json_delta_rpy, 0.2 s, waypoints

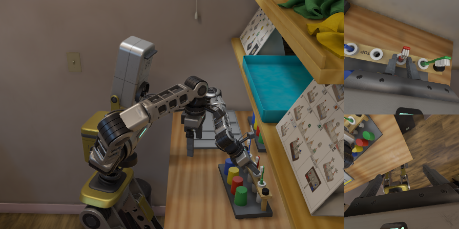R 368 -167 1230, 0 0 -100, 0 -100 0, 110. L 562 114 977, 61 27 -74, 38 -93 -2, 26. Base. Camera 633 -1291 1932, -26 85 -46, 96 29 -1

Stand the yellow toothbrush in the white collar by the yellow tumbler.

{"right": {"position": {"x": -0.1, "y": 0.0, "z": 0.1}}, "left": {"position": {"x": -6.6, "y": -1.8, "z": 11.1}, "rotation": {"roll": -0.7, "pitch": 0.8, "yaw": 1.0}}, "base": {"forward": 0.1, "left": -0.1, "turn_left": 0.0}}
